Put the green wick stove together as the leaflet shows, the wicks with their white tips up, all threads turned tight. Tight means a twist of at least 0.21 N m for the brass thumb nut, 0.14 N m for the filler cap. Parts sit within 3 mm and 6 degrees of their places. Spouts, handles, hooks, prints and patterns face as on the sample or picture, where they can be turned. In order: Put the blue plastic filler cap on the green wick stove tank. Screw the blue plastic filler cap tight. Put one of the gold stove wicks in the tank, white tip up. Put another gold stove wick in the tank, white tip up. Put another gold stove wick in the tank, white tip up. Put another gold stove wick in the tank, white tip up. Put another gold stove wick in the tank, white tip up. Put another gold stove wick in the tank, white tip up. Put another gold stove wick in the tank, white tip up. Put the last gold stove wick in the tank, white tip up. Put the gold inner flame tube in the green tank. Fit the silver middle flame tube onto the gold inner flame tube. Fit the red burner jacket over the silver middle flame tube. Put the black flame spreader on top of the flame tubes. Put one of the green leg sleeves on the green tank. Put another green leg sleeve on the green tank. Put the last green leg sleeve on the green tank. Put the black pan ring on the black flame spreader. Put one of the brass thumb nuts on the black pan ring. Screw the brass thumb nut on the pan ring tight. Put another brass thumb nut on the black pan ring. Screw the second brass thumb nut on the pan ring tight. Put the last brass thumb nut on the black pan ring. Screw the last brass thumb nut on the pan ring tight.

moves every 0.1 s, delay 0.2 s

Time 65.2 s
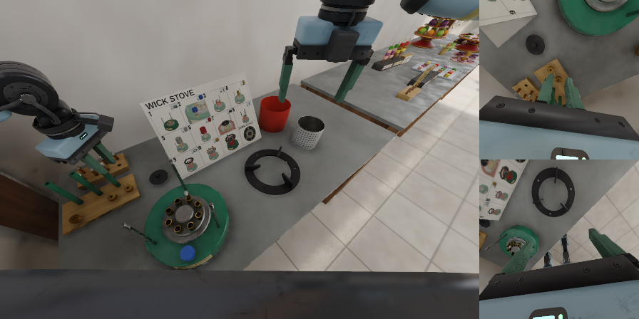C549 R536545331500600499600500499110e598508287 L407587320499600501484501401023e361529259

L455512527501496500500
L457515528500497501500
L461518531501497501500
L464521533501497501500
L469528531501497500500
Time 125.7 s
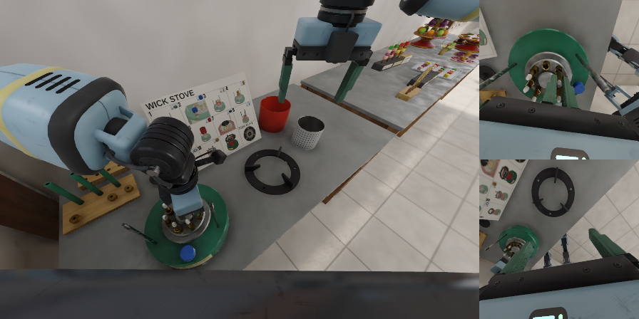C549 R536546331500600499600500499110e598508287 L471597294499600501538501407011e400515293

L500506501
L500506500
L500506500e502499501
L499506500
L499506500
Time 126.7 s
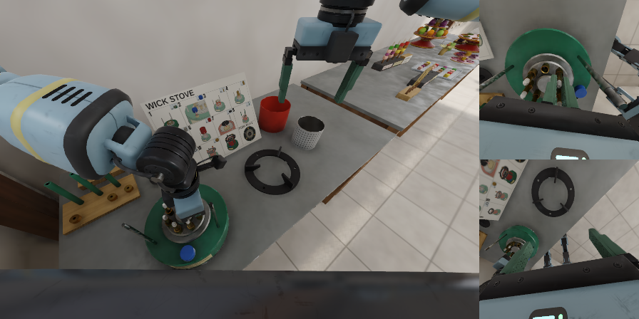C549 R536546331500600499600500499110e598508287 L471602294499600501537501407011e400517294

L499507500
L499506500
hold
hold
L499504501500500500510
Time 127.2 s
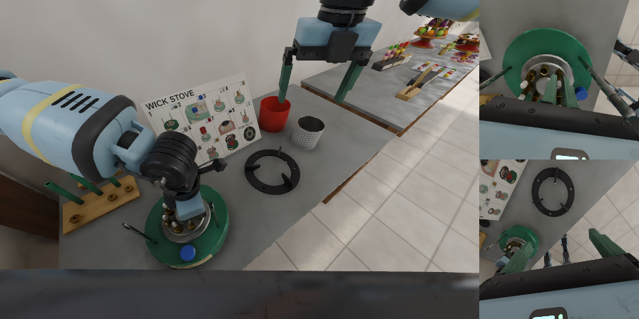C549 R536546331500600499600500499110e598508287 L471604294499600501537501407011e401518295

L499502501500500500509
L499496501
L500487500
L500481499
L498479500500500500503
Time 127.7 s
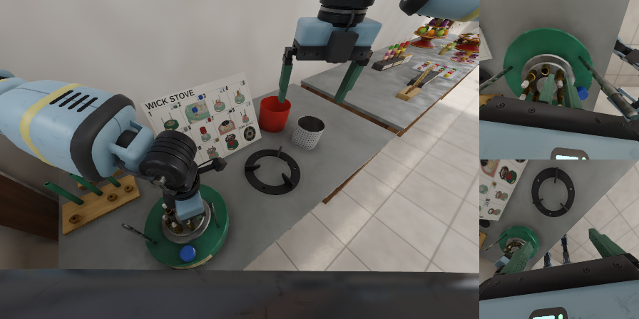C549 R536546331500600499600500499110e598508287 L471603294499600501537501407020e401518294

L489480505500499500500
L478481509499498500500e477493483
L467480513499496500500e468494476
L459480516500494500500e461497470
L455482518501494500500
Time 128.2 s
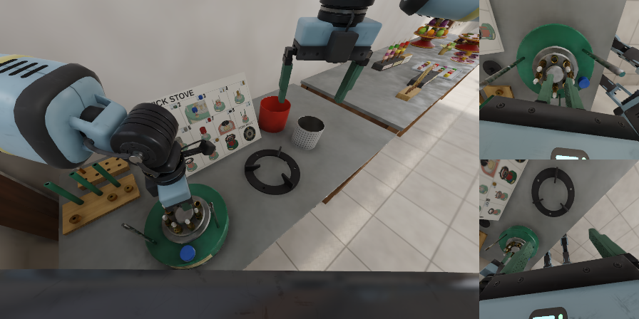C549 R536546331500600499600500499110e598508287 L464592297499600500539501408023e394513289

L453484519500494500500
L452489520500495500500
L451494520500495500500e474511472
L451498520500494501500e477511474
L451500520500492501500
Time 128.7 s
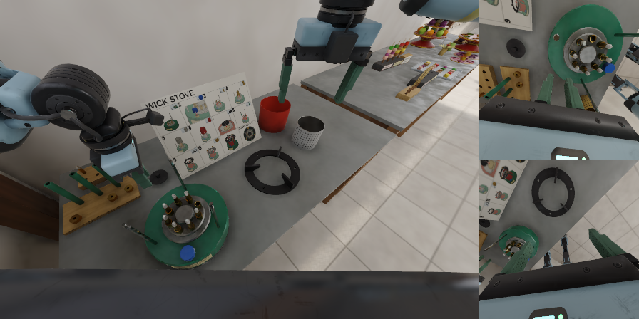C549 R536546331500600499600500499110e598508287 L439584307500600500549501413023e373516272

L451503520500492500500e482520480
L451505520501493500500
L451507520501493501500
L451508520500493501500
L452510520500494500500
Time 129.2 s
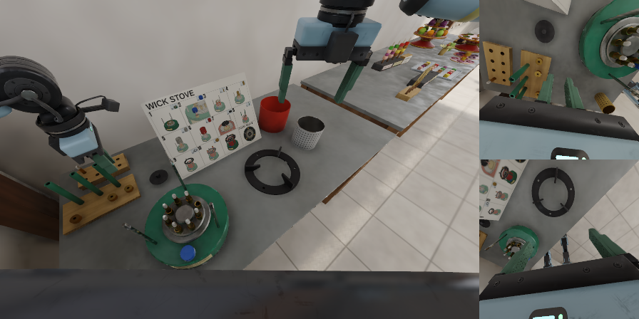C549 R536546331500600499600500499110e598508287 L412585318500600501561501421023e363525260

L452513519501494500500
L452515519501493501500
L453516519500493501500e501504503
L455519519500494500500e503501507
L456521519501494500500
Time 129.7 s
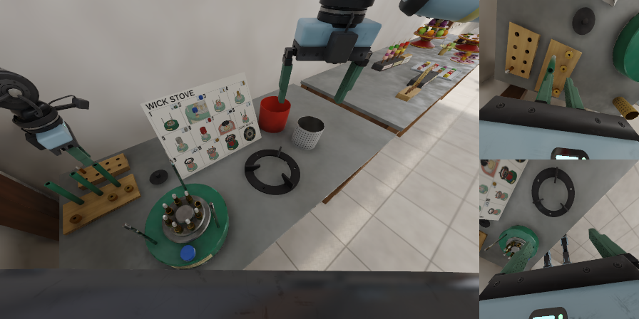C549 R536546331500600499600500499110e598508287 L385592329499600500571501429023e360531256

L456523519501494501500
L456526518501495501500
L459527518501495500500
L462527517501495500500
L468524514501496501500
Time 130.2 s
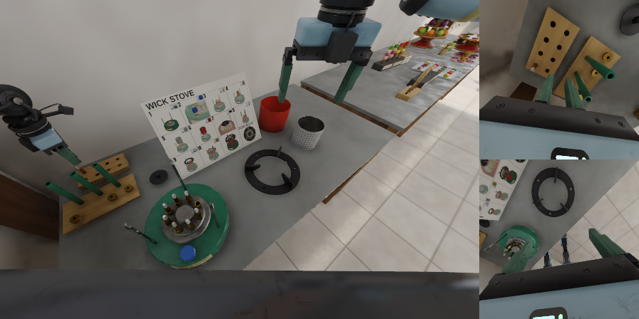C549 R536546331500600499600500499110e598508287 L360604339499600500578501437023e362533262

L476520511501497501500
L484514509
L490509505500498500500
hold
L499501501
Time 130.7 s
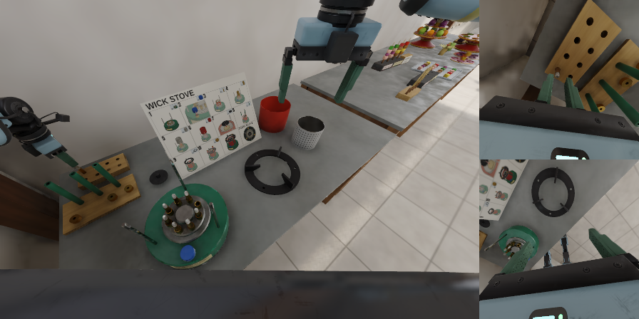C549 R536546331500600499600500499110e598508287 L346615345499600501581501442023e369541272

hold
hold
hold
L500505500
L500510499499500501500
L500515499
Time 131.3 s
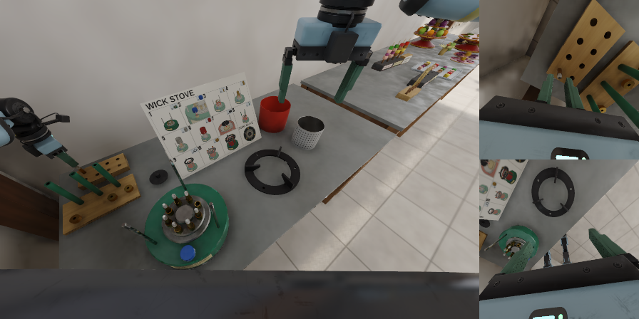C549 R536546331500600499600500499110e598508287 L346616345499600501582501443023e370542274

L500516500
L500514500
L500509500
L500505500
hold
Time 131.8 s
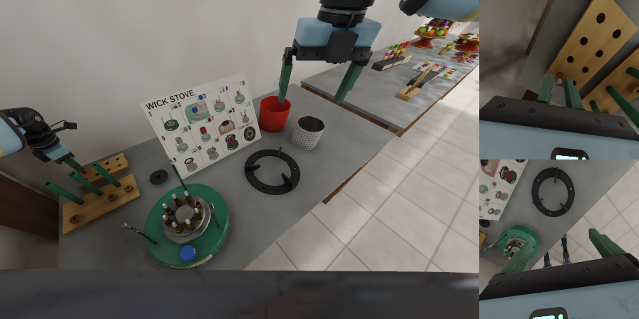C549 R536546331500600499600500499110e598508287 L346623345498600499582501443023e371545275

hold
L500500500500500500483
hold
hold
hold
hold
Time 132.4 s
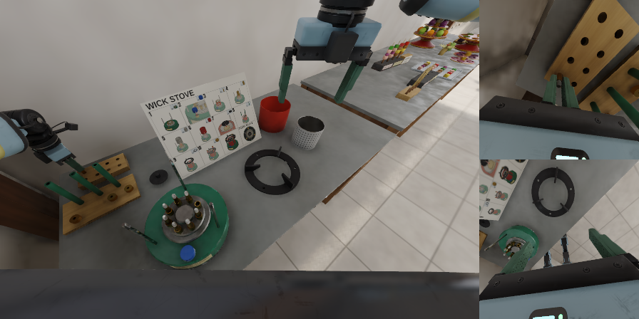C549 R536546331500600499600500499110e598508287 L346624345498600500582501443011e371546276

hold
L500494500
L500487500
L500480500
L502476499
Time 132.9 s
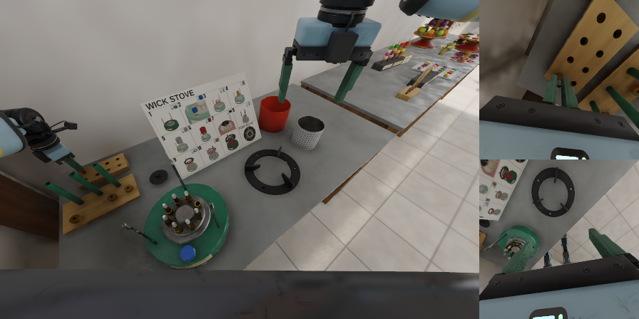C549 R536546331500600499600500499110e598508287 L346622345498600500582501443011e371545275

L509472497e492482488
L518471494500498500500e489480484
L527468491500494500500e488479480
L534466488500491499500
L538466487500490499500
